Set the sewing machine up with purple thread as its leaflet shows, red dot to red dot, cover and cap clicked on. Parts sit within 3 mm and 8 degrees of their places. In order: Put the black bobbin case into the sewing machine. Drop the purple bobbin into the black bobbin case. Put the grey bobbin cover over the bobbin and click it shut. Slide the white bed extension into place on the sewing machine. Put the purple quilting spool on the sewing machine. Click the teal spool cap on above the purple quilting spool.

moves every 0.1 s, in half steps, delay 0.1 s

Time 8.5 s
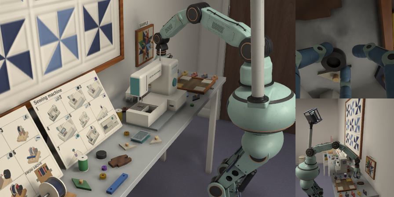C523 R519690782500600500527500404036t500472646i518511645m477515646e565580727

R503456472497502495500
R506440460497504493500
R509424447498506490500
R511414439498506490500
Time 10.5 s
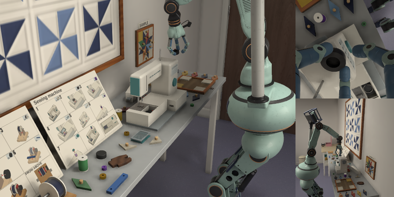C523 R539625704517596523509522403036t500472646i518511645m476514646e598519671

R492538402511494515500
R487552407506494517500
R479560413502496519500
R470566421498496519500
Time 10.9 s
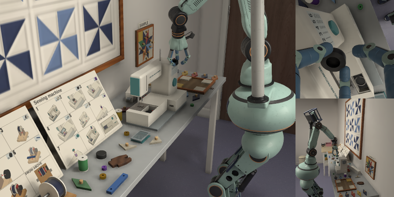C523 R536634683504595531510531405036t500472646i518511645m476514646e600518666

R462570427491498519500
R454572431487500519500
R450572435486500518500
R448572436483502517500
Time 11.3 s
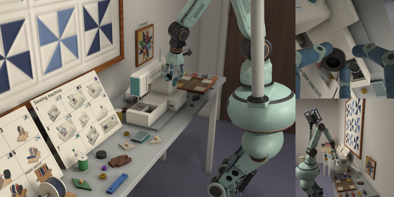C523 R527650666491596526507527404036t500472646i518511645m476514646e589522662

R448574436479504516500
R451572437478504515500
R458566443479502512500
R465558450480502509500
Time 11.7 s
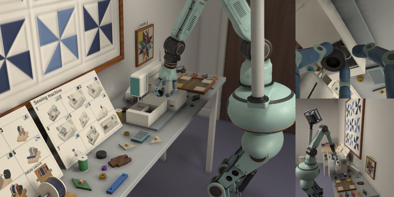C523 R517665652482597513502514401036t500472646i518511645m476514646e574529658

R477542465484502508500
R485526478489502505500
hold
R497502499
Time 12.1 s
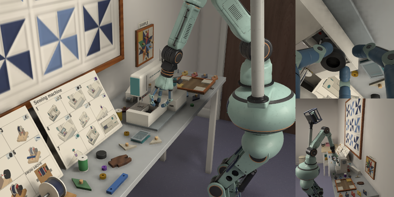C523 R512673645478597504500504400036t500472646i518511645m476514646e566535655

hold
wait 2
R493504503
R486508507503502496500
R476516511504506494500
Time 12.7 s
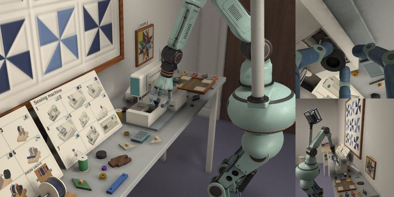C523 R512673645478597504500504400036t500472646i518511645m476514646e565536656

R473522513503512492500
R476526509501518493500
R483524501498524496500
R490522498497528499500
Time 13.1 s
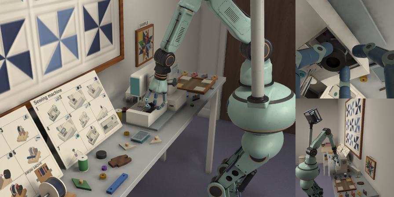C523 R507678647484598507492506401036t500472646i518511645m476514646e559541655

R496518497496526500500
R496512497496520500500
R499506498498514501500
hold
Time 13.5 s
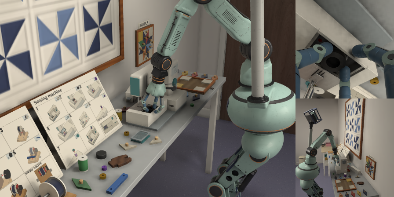C523 R505682647486599507474503404036t500472646i518511645m476514646e556545655

R500500500500502500500
R500500500
hold
hold
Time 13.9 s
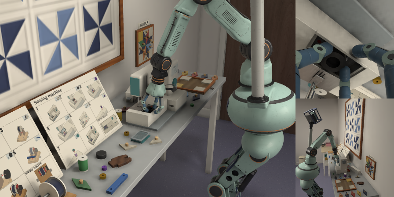C523 R505682647486599508471503404036t500472646i518511645m476514646e556545654

R500502500499500498500
R498506501498498496500
R498508501498498496500
R498508501498500496500
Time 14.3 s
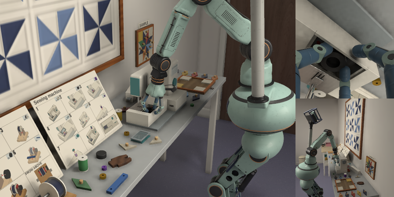C523 R505683647488599507472503404036t500472646i518511645m476514646e555546655

R500508500
R500510500
R500508500
R500504500
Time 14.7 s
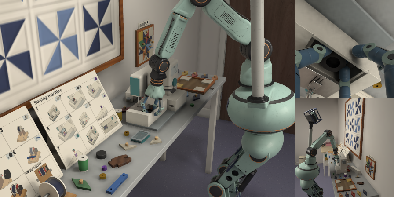C523 R505685647489599506471503404036t500472646i518511645m476514646e554547655

R500500500
hold
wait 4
Rt500503499m502497499
Rt500501500m500499500
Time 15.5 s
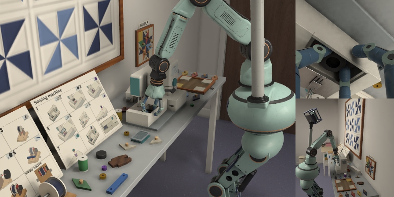C523 R505685647489599506471503404036t500472646i518511645m476514646e554547655

Rt500498500i502501500m498501500
Rt500497500i503502500m498501500
Rm498501500
hold
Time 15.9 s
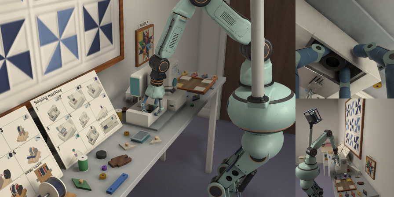C523 R505685647489599506471503404041t500469646i520512645m474515646e554547655

R500498500i505503501
R500496500i506503501m499500500
R502492499500498500500t500499500i506503501
R503486501503492501500i504502501
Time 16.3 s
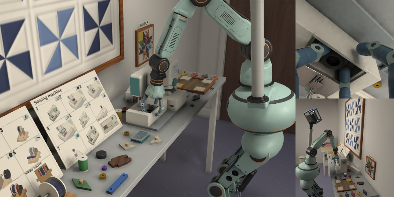C523 R505684647489599506471503404046t500468646i525515645m473516646e554547655

R504482503504486503500
R505480502505478502500
R507478501505474502500
R513476500504472503500
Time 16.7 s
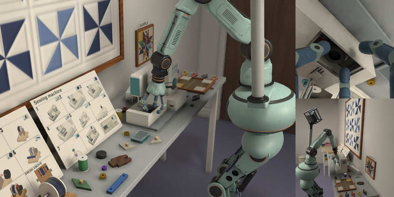C523 R506680647486599508484506401048t500467646i528516646m472516647e557544655

R521474497503476505500
R532474492500482509500
R534480488498488510500
R530488488496492506500
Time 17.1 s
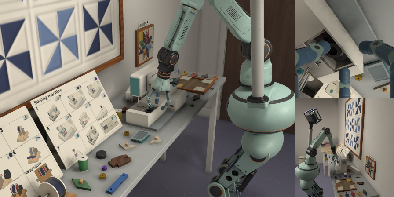C523 R511675646480598506500506400048t500467646i528516646m472516647e563538655

R518494492497496504500
hold
hold
hold
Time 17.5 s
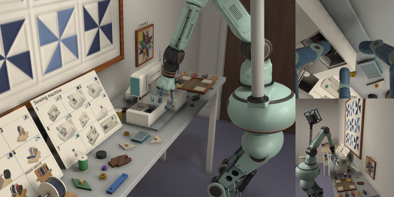C523 R514673644477597504502505400048t500467646i528516646m472516647e566535655

R495498494497504499500t500505500i497498500m504498500
R489496485494508501500
R480492472490514502500t500505500i496498500m504498500
R471486456485520505500t500503500i496498500m503498500
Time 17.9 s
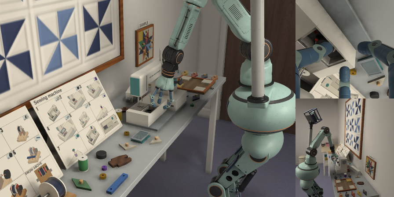C523 R513673642477597502498502400042t500472646i525515646m475514647e566535655

R462482443480524505500t500503499i497498499m504498499
R457480436476526505500t500510497i488493496m513493495
R455482437476528505500t500503499i497498499m504498499
R454482435475530503500t500507498i492495497m508495497
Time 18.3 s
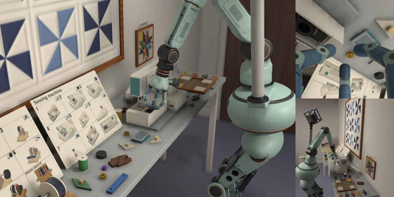C523 R504669629473596492479486403025t500479645i518510644m483510644e566536652

R457486436475528503500t500495502i505503503m494504503
R459486435474528501500
R460490437474528501500
R460494439473528499500
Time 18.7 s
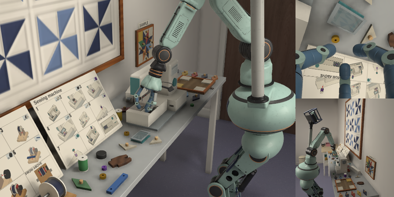C523 R494665615469593481459469414032t500476646i520512646m480512646e563538649

R460496437472528497500
R462500438474526497500m499500500
R463502440474526497500
R464506437474528497500
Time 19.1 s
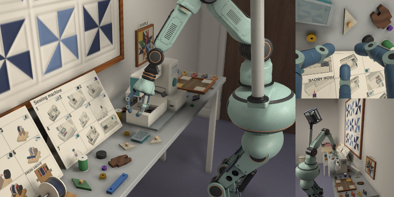C523 R486665602466589470442455432034t500475647i522512647m478513647e559543645

R464508437473528495500
R464510437473528495500
R465514439475528494500
R465516439475528494500
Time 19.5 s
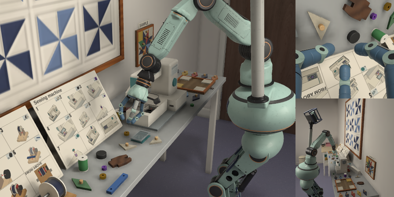C523 R478667588462584461427447456035t500475647i522512647m478513647e554549640

R468518440475528494500
R470522441474528492500
R470526441476528491500
R469530444476528491500
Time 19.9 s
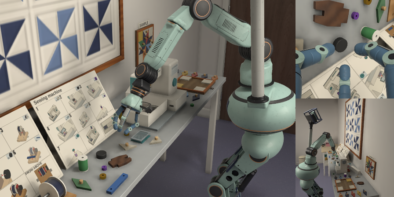C523 R471672575458579455417447483035t500475647i522512647m478513647e550558634

R471532443476528491500
R474536444478528490500
R477538447477528489500
R478540448477528489500
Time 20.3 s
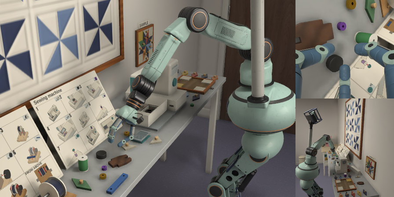C523 R466679563454575451412453510035t500475647i522512647m478513647e546569627

R481538456480524490500
R485534463482520491500
R490526474489516494500
R492516484492510497500
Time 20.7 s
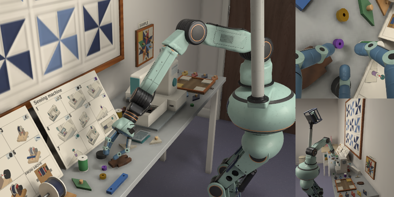C523 R462687553452571449413463531035t500475647i522512647m478513647e544581621

hold
hold
R500500500
hold
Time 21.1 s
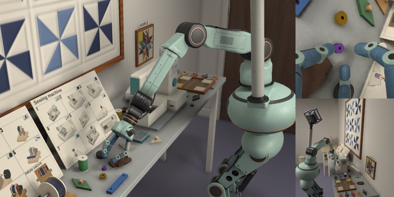C523 R461689552451570449413465535035t500475647i522512647m478513647e543584620

hold
R496502497
R490506493
R484512490
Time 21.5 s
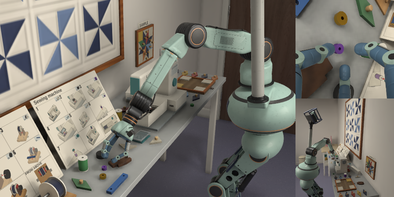C523 R461689551451570449413465535035t500475647i522512647m478513647e543584619

R480516485502500499500
R482520484
R485520487
R490516493
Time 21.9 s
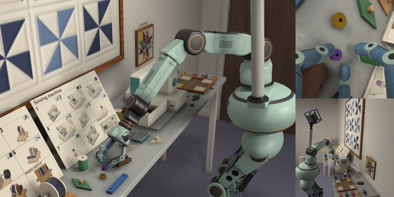C523 R457693549451571449413465534035t500475647i522512647m478513647e542591618

R496512495
hold
hold
hold
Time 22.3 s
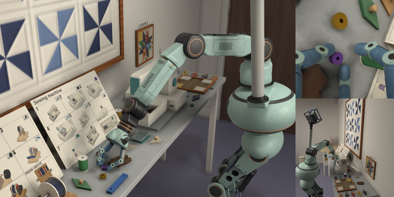C523 R456695548451571449413464535035t500475647i522512647m478513647e542594617

hold
R498502501
R498504501
R498504501
R499504498
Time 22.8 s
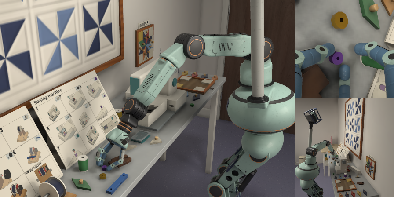C523 R456695548451571449413464535035t500475647i522512647m478513647e542595617

R499504498
R500504500
R500500500
hold
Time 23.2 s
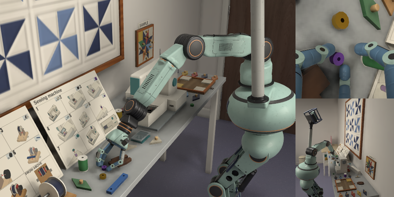C523 R456696548451571449413465535034t500475646i522512647m478513647e542596617

hold
Rt500499501
hold
Rt500498501
Rt500498500
hold
R500502500t500505500i495497500m504497500
Rt500505500
Rt500505500i495497500m505497500
Rt500505500i495497500m505497500
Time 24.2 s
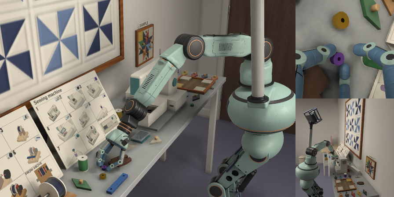C523 R456696548451571449413465535028t500478647i519511647m480511647e542596617

Rt500501500i498499499m502499499
Rt500504499i495497498m505498498
Rm504497498
R500496500t500504498i496498498
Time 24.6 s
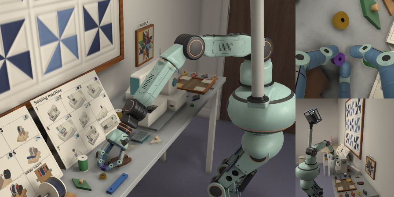C523 R456696548451571449413464535020t500481647i514508646m484510646e542596617

R500490500
R500484500t500503499m503496499
R500480500
R500478500m503496498
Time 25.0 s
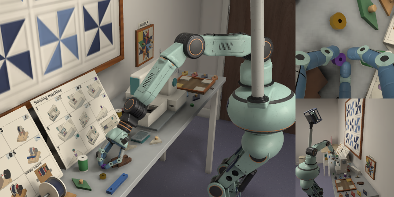C523 R456694548451571449413464535016t500482646i511506644m485510646e542594617

R500478500
R500482500
R500488500
hold
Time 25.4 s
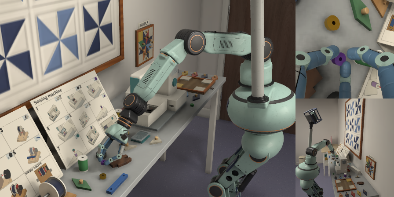C523 R456689548451571449413464535016t500482647i511506644m485510646e543590618

hold
hold
R503492507500504500500
R506482517502508499500m502495499
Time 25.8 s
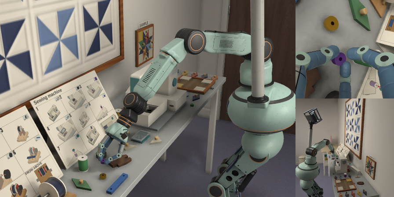C523 R456689548451571450413464535016t500482647i511506644m485510646e543590618

R511466532505516496500
R517458545506520495500
R518464543507518497500
R516474534505516497500
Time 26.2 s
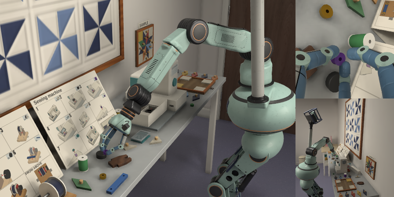C523 R458681556447573458417465544017t500482647i511506644m484509647e545580619

R516480530504512498500
R516482530502512499500
R516482530502512499500
R520480537502514499500
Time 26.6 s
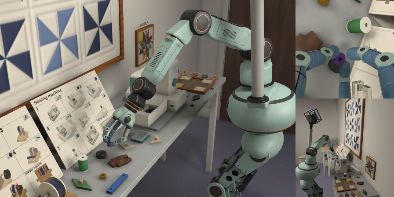C523 R461676562444575465421465551017t500482647i511506644m484509647e547571621

R531474561503522496500
R544470581505530496500
R552476593504534494500
R555486594502534495500
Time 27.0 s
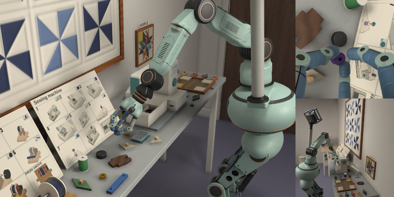C523 R468670576440577477431466563017t500482647i511506644m484509647e552560625

R559492594502536495500
R561496593501534497500
R561498593503530501500
R561500593503530501500
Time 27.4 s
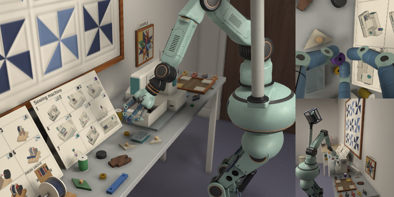C523 R481668597438578492448467579017t500482647i511506644m484509647e558549632

R559500594502530504500
R557502593503528505500
R553506594503528505500
R550512598501530506500
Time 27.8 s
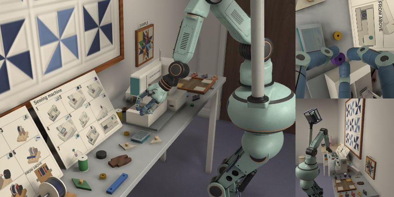C523 R493668617435576505466465588017t500482647i511506644m484509647e562542637

R548516597499528507500
R546518593499528507500
R542520584497526508500
R533518566496520506500
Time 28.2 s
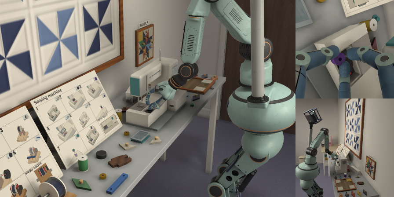C523 R503671638433572517487466593017t500482647i511506644m484509647e562541642

R523514544497514504500
R515508526499510503500
hold
hold
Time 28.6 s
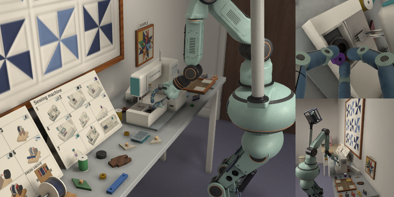C523 R508673647433571522497468595017t500482647i511506644m484509647e559543645

hold
R495502503
R490504507
R482508513
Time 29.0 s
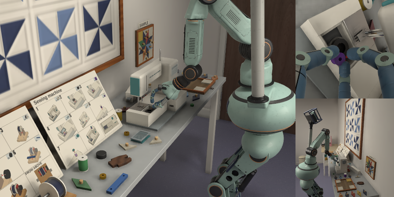C523 R507674647433571522497467594017t500482647i511506644m484509647e559543645

R475510516501500497500
R475514516
R477516513
R486518509
